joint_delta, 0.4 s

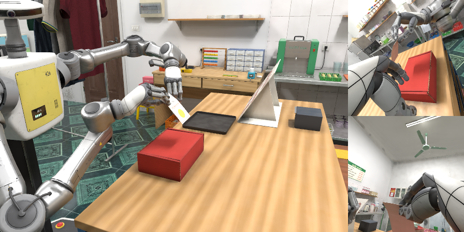R joints 37 34 -48 128 -31 -50 93, 596 -2 1095, 69 63 -37, 52 -8 85, 0, tips 17 43 134, 24 56 135, 6 56 134, -11 56 132. L joints 77 79 -76 101 -50 45 133, 581 190 1028, 6 -16 -98, -33 93 -18, 59, tips 13 -13 134, 25 -88 135, 6 -88 135, -11 -89 131. Torso joints 652. Base. Camera 806 -854 1366, -19 92 -35, 98 20 -1

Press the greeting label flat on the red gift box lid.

R471491503482470531510500t496510496i499494498m500499500r499499499 L507470496469502523486499t500500500i500500500m500501500r500500500 B500500500
